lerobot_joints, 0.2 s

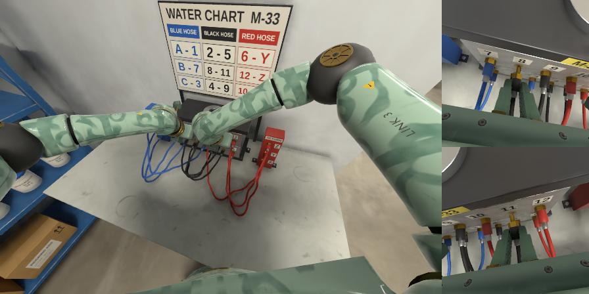R joints 108 3 -128 89 93 -78 142, 548 -57 134, 48 -23 -85, -43 -90 0, 14. L joints 89 25 -103 85 75 -57 64, 610 72 132, 50 -23 -83, -43 -90 0, 14. Torso joints 365. Base. Camera 135 -9 580, 66 -8 -75, -12 -99 0
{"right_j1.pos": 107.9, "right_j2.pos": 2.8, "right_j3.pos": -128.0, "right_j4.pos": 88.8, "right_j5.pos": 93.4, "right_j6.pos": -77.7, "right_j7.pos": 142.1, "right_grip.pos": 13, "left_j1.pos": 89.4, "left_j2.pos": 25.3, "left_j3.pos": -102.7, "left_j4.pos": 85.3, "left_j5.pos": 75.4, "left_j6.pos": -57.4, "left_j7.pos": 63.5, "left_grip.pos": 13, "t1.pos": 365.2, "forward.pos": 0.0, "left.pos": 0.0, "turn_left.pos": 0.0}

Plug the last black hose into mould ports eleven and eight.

{"right_j1.pos": 107.3, "right_j2.pos": 3.3, "right_j3.pos": -127.9, "right_j4.pos": 87.3, "right_j5.pos": 92.9, "right_j6.pos": -77.0, "right_j7.pos": 140.4, "right_grip.pos": 0, "left_j1.pos": 90.1, "left_j2.pos": 23.9, "left_j3.pos": -103.8, "left_j4.pos": 82.8, "left_j5.pos": 76.4, "left_j6.pos": -55.8, "left_j7.pos": 62.1, "left_grip.pos": 0, "t1.pos": 364.3, "forward.pos": 0.0, "left.pos": 0.0, "turn_left.pos": 0.0}
